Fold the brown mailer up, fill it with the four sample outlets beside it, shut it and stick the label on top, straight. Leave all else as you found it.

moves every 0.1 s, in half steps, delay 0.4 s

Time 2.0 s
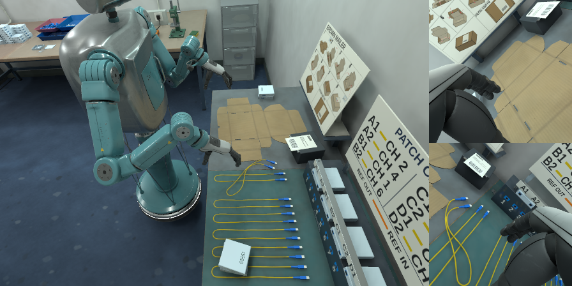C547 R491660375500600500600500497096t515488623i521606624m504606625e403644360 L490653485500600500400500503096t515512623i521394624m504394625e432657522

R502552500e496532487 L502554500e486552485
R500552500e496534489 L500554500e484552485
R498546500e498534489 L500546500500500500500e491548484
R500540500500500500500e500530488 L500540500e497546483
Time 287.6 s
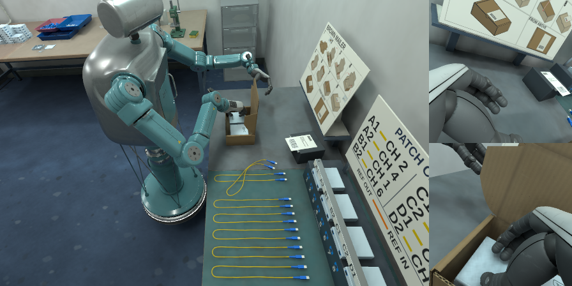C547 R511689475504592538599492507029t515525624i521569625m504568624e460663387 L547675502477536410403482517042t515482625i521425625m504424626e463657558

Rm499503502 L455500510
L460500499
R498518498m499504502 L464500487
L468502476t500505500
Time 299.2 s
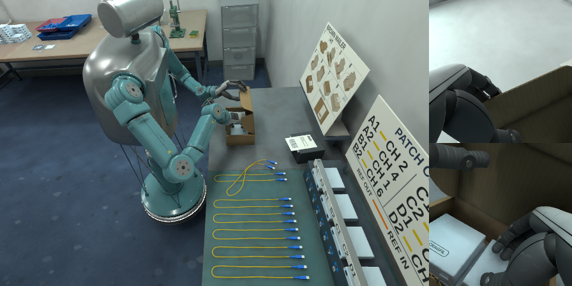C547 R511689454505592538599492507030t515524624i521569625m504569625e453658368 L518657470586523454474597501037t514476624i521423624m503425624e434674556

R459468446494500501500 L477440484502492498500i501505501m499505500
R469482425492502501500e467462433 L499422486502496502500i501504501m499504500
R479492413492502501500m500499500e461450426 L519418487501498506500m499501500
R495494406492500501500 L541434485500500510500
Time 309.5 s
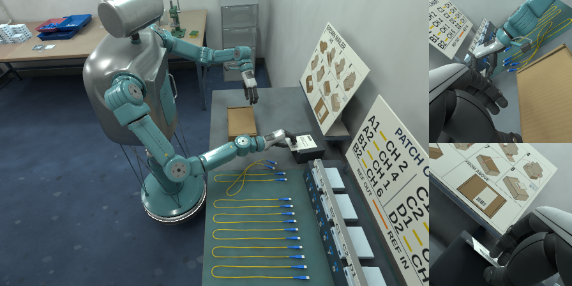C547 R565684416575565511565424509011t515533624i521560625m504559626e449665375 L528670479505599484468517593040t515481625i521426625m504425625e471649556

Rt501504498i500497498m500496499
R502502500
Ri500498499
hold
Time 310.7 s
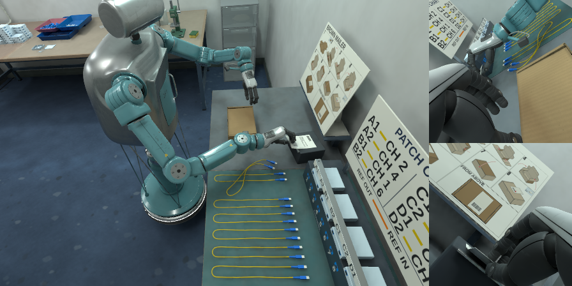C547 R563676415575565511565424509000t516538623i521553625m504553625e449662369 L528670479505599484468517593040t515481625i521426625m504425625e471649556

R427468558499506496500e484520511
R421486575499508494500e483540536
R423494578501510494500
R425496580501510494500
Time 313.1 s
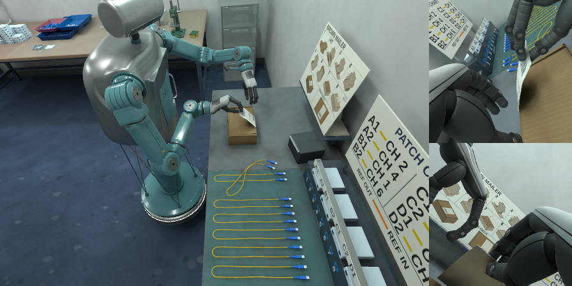C547 R512668456582557499557418499000t515539623i521553625m504553625e433677390 L528670479505599484468517593040t515481625i521426625m504425625e471649556

R480540500
R486536501
R492524501
hold
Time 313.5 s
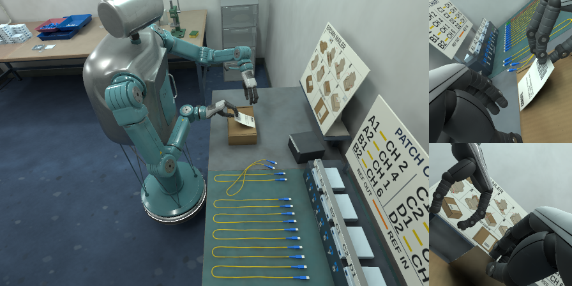C547 R508675456582557499557418499000t515539623i521553625m504553625e430678389 L528670479505599484468517593040t515481625i521426625m504425625e471649556

hold
hold
L500512467508514501500
L500526435516530503500
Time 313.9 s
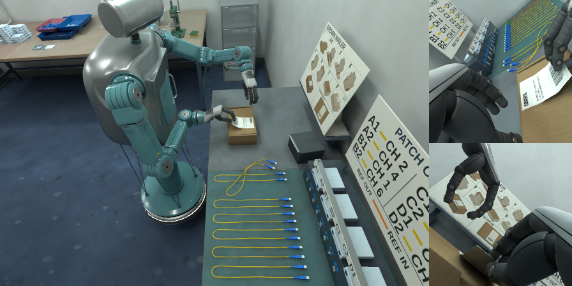C547 R505681457582557499557418499000t515539623i521553625m504553625e427679388 L528670479505599484468517593040t515481625i521426625m504425625e471649556

L501530417520534504500
L500530421520534504500
L496534434514530501500
L495540448510522500500
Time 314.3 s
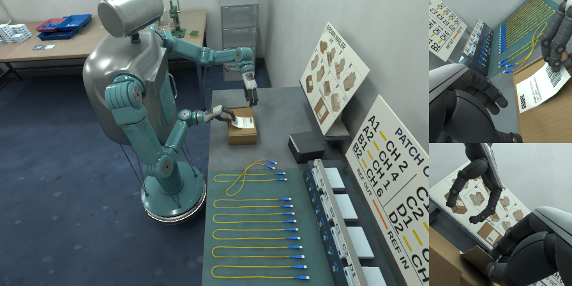C547 R505681457582557498557418499000t515539623i521553625m504553625e427679388 L528673472502599489478512597040t515481625i521426625m504425625e475648549

L497540469504512501500
L499532486502506500500
L499528496
L498524500
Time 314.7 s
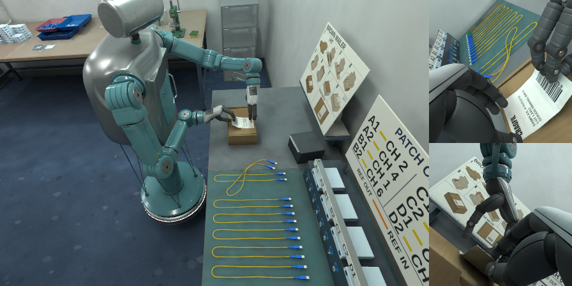C547 R505681457582557498557418499000t516539623i521553625m504553625e427679388 L527681458499600500499500600040t515481625i521426625m504425625e482644533

L500524502500500500500
Lt500498499
L499524504t500497499m501498501
hold
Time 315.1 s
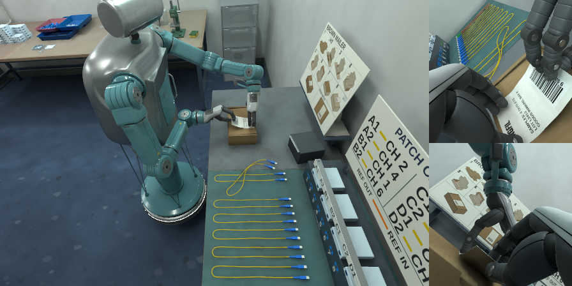C547 R505681457582557498557418499000t515538623i521553625m504553625e427679388 L527684456500600501502499600041t515482625i521426625m504427625e482645530

Lt500495500i500499501
Rt500499500i500502500m500502500 Li500501500m500499501
Rt500495501i500507501m500507501 Lt501491499i500504499m500501500
Rt500492501i500510501m500510501 Lt501487498i500507499m500503500
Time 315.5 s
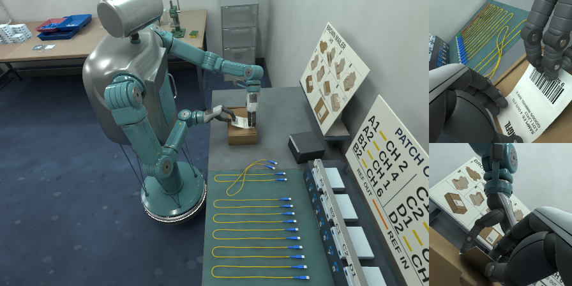C547 R505681457582557499557418499000t516538623i521553625m504553625e427679388 L527684456500600500502500600041t515483624i521426625m504427624e482645530

R502498500 Li500506499
Rt499494500 Lt501488499m500502500
Rt499496500 Lt500493499i500499500
Lt500497500i500497501m500500501
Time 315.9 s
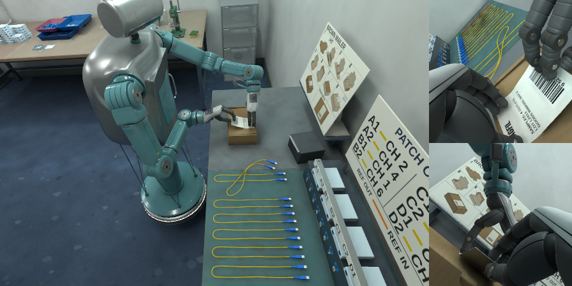C547 R505681457582557499557418499006t516536624i521557625m504557625e427679388 L527684456500600500502500600040t515483624i521428625m504427624e482645530

Lt500499500i500496501m500499501
Lt500501501i500496501
hold
R498498500t499500500 Lt500502501i500495501
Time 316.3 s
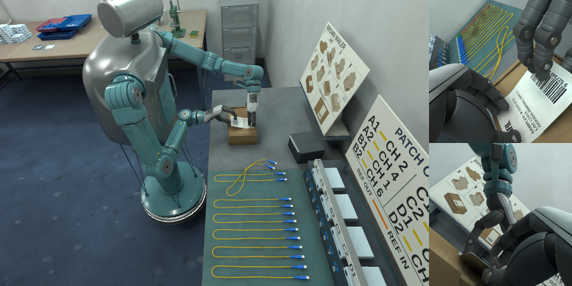C547 R505680457582557498557418499019t515529624i521563626m504563626e427679388 L527684456500600500503500600031t516476623i521432624m504428624e482645530

R496498499t500502500 Lm500498501
R492500499500496500500
R486502498500492500500 Lt499503501
R480502496500486500500
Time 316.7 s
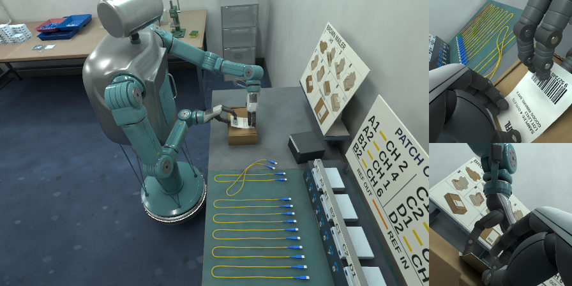C547 R505680457582557499557418499020t515528624i521563626m504563626e427679388 L527684456500600500503500600032t516477624i521431625m504428624e482645530

R476500498500482500500
R474500497500480500500e500484455
R474500497500480500500
R486500498500486500500 Li500496501
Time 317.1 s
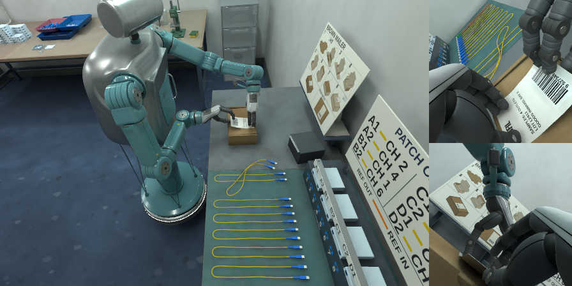C547 R502680457582557503557418502018t515530624i521563626m504563626e425678384 L527684456500600500502500600032t516476624i521430625m504428624e482645530

R496500499
hold
hold
hold
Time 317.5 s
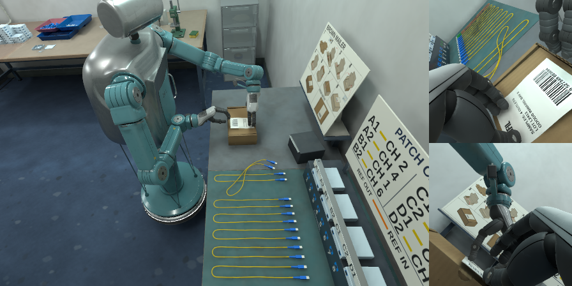C547 R497680457581557513556418509018t515530624i521563626m504563626e425675377 L527684456500600500502500600032t516477624i521430625m504428624e482645530

hold
R504502499
hold
R504502499
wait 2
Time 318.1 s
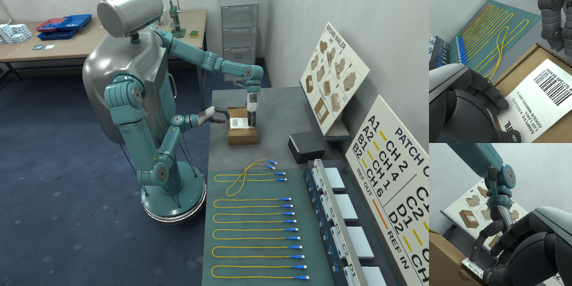C547 R496680457581557514556418510018t515530624i521563626m504563626e425675376 L527684456500600500502500600032t515477624i521430625m504428624e482645530

hold
R505488472499498506500 L493520505
R512476447498498512500 L485516503
R518472432497498516500 L475516504
R525476427497498518500e517452428 L467516504
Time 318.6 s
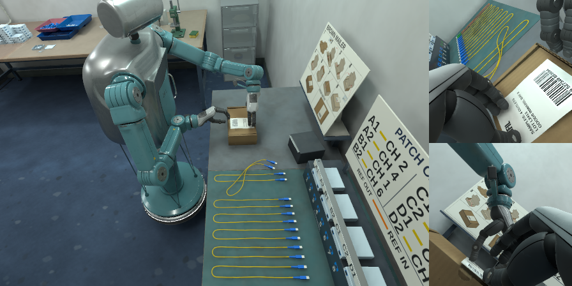C547 R497680457581557514556418510018t515530624i521563626m504563626e425675376 L527684456500600500502500600032t515477624i521430625m504428624e482645530

R537478417496498520500e524438421 L467516504
R549482409494500521500e524426421 L467516504t503502500
R554484406494500521500e522418425 L465516504
R554486406496500522500e517412430 L465516504
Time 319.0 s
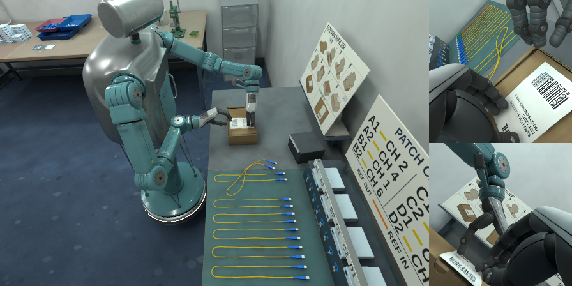C547 R499676445575564514563423512018t515530624i521563626m504563626e426667363 L524684456501600500502500600035t512478624i521428625m504427625e480647532

R556486404496500522500e511408437 L467516504
R553486410496502520500e505414448 L467516504
R533490443498502514500 L467514504
L467514504
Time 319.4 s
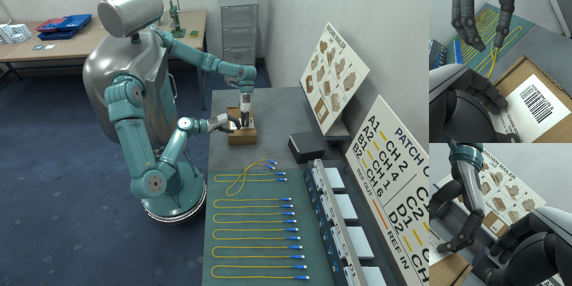C547 R509672426564576513574434515018t515530624i521563626m504563626e431650347 L518684456501600500502500600037t513479624i521427625m504426625e478650535

L467514504
L467514504
L475516504
L485518503
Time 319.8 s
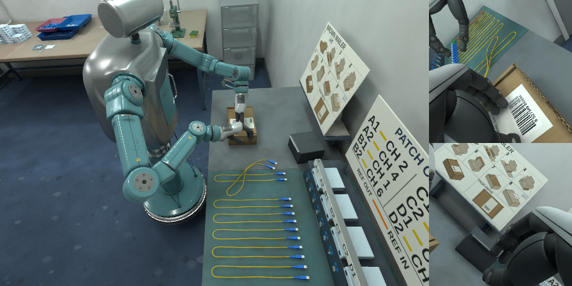C547 R517670411555583511581444516018t515530624i521563626m504563626e432638340 L513685456501600500502500600038t514480624i521427625m504427625e476651537

hold
L493514503
L493494505
L494470509500498502500
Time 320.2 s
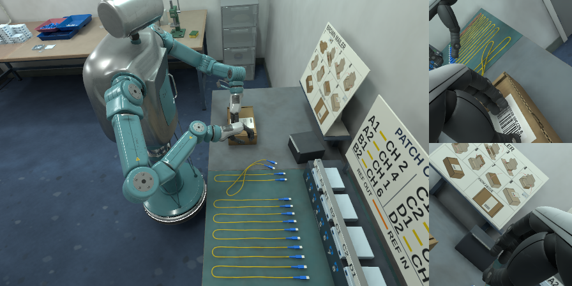C547 R517670411555583510581444516018t515530624i521563626m504563626e432638340 L508685456501600500502500600038t513480624i521427625m504426625e474653540

L503450527496486499500t501501501
L507448550492474499500
R500500500 L508454567490466498500
L510460571488464498500
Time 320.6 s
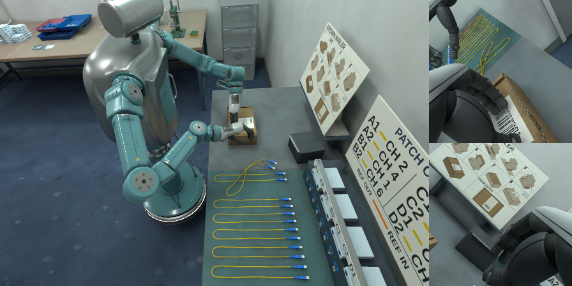C547 R517670411555583510582444516018t515530624i521563626m504563626e432638340 L506684457500600500502500600038t515480624i521426626m504426625e475652541

L510462569488464498500
L510462569488464498500
L510460571488466498500
L511464565490468498500
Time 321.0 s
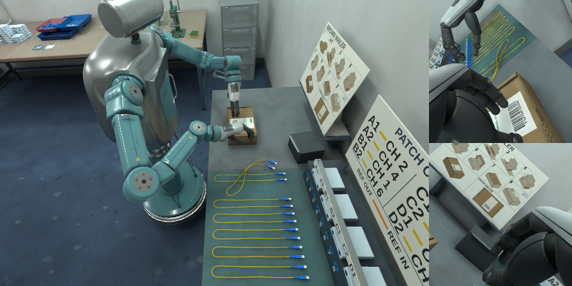C547 R517670411555583510581444516018t515530624i521563626m504563626e432638340 L508673468502600494483506598039t515481625i521426626m504426625e470652554

L507478540494480499500
L501492514498492500500
hold
hold
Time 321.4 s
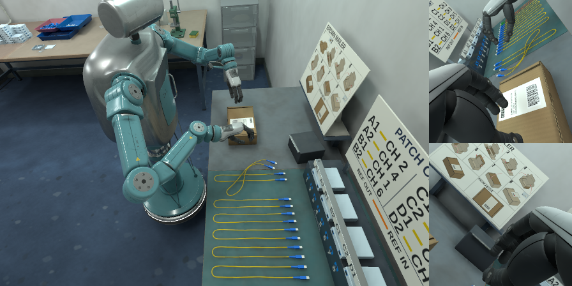C547 R517670411555583510581444516018t515530624i521563626m504563626e432638340 L511664482506599486458515589039t515481625i521426626m504426625e463650567

hold
hold
R498500500
hold
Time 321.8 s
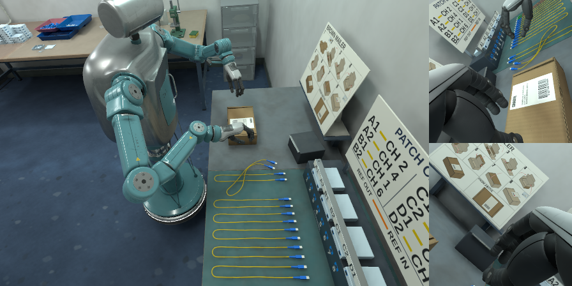C547 R517670411555583510581444516018t515530624i521563626m504563626e432638340 L511663486508599485452517586039t515481625i521426626m504426625e462650568

hold
hold
hold
hold
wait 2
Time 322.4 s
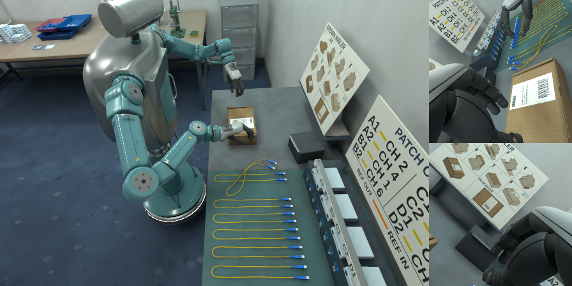C547 R517670411555583510581444516018t515530624i521563626m504563626e432638340 L511663486508599485453517586039t515481625i521426626m504426625e462650568

hold
hold
hold
hold
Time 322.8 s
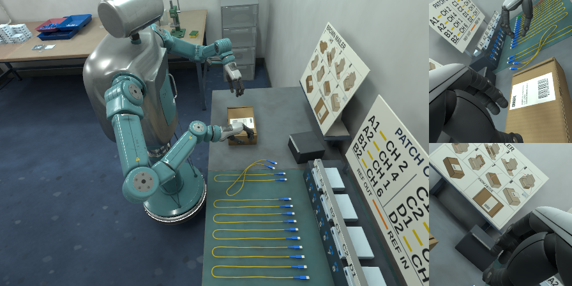C547 R517670411555583510581444516018t515530624i521563626m504563626e432638340 L511663486508599485453517586039t515481625i521426626m504426625e462650568

hold
hold
hold
hold
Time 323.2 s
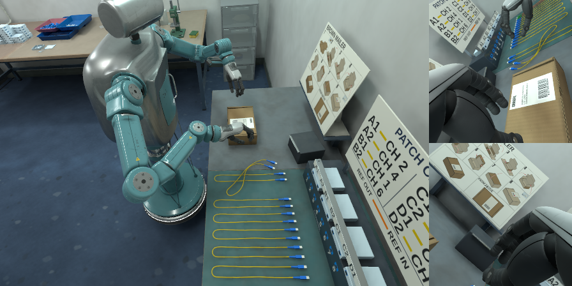C547 R517670411555583510581444516018t515530624i521563626m504563626e432638340 L511663486508599485453517586039t515481625i521426626m504426625e462650568

done
